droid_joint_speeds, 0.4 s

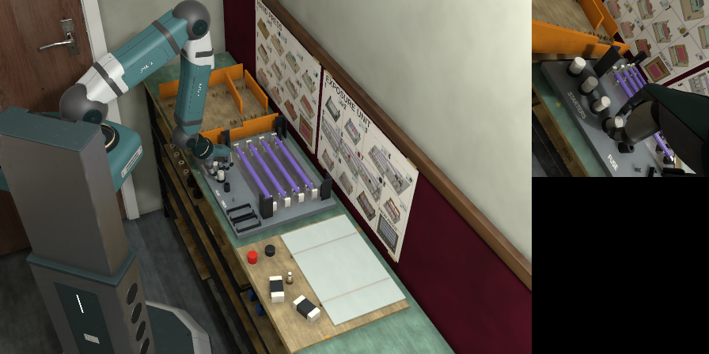R joints 38 59 135 -51 -8, 361 -221 874, -5 -8 -100, 86 -52 0, 9, tips 15 29 124, 15 64 125, 6 43 74. Torso joints 811. Base. Camera -989 -807 2225, 70 22 -68, 31 -95 0

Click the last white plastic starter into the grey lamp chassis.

[0.00, -0.01, 0.01, 0.01, 0.00, 1.00, 0.003, 0.025, -0.007, 0.005, -0.027, -0.008, 0.000, 0.000, -0.011, 0.000, 0.000, 0.000, 0.000]
